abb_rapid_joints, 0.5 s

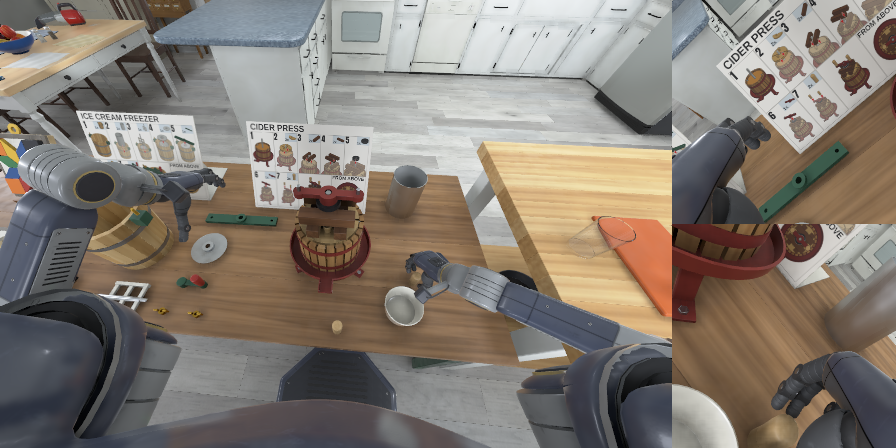R joints 80 71 -129 118 22 -40 50, 378 -205 46, 0 0 -100, 93 36 0, 37, tips 15 20 124, 24 72 125, 6 74 125, -10 40 66, -22 40 59. L joints 88 64 -64 121 67 -89 15, 402 335 264, 0 0 -100, -100 9 0, 96, tips 15 34 109, 21 -126 109, 4 -128 111, -13 -128 107, -30 -122 87. Torso joints 559. Base. Head 5 54. Camera 105 6 670, 58 5 -81, 9 -100 0
T_ROB_R: MoveAbsJ [79.7,70.6,-128.9,118.1,22.0,-39.6,50.3], vmax, fine, tool0;
T_ROB_R: g_MoveTo 37.4;
T_ROB_R: Set_thumb [14.8,20.4,124.0];
T_ROB_R: Set_index [24.2,72.2,125.2];
T_ROB_R: Set_middle [5.8,73.6,124.8];
T_ROB_R: Set_ring [-9.9,40.4,65.8];
T_ROB_R: Set_little [-21.7,39.6,59.2];
T_ROB_L: MoveAbsJ [88.1,63.9,-64.3,121.3,67.0,-88.5,15.1], vmax, fine, tool0;
T_ROB_L: g_MoveTo 96.0;
T_ROB_L: Set_thumb [14.7,33.6,108.8];
T_ROB_L: Set_index [20.7,-126.5,109.2];
T_ROB_L: Set_middle [3.6,-127.7,110.6];
T_ROB_L: Set_ring [-12.6,-127.7,107.1];
T_ROB_L: Set_little [-29.7,-122.1,87.0];
Set_torso [558.9];
Set_base [0.0,0.0,0.0];
Set_head [5.0,54.4];

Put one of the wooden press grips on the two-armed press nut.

T_ROB_R: MoveAbsJ [79.9,70.4,-128.9,118.1,21.9,-39.6,50.1], vmax, fine, tool0;
T_ROB_R: g_MoveTo 23.6;
T_ROB_R: Set_thumb [14.9,26.1,124.0];
T_ROB_R: Set_index [24.2,62.3,125.2];
T_ROB_R: Set_middle [5.8,65.6,124.8];
T_ROB_R: Set_ring [-9.9,40.3,65.5];
T_ROB_R: Set_little [-21.6,39.6,59.2];
T_ROB_L: MoveAbsJ [88.1,63.8,-64.4,121.3,67.0,-88.5,15.1], vmax, fine, tool0;
T_ROB_L: Set_thumb [15.2,34.2,108.0];
T_ROB_L: Set_ring [-12.5,-127.8,107.3];
T_ROB_L: Set_little [-29.8,-122.8,86.6];
Set_head [4.9,54.4];
